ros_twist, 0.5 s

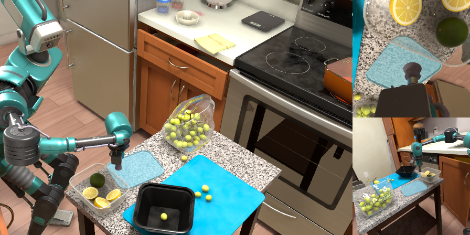R 458 -269 856, 1 0 -100, -100 -9 -1, 40. Camera 697 -1186 1817, -6 79 -61, 99 13 8

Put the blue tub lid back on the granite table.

twist: {linear: {x: -0.077, y: -0.085, z: -0.005}, angular: {x: 0.00, y: 0.00, z: 0.00}}
gripper: {position: 0.040}
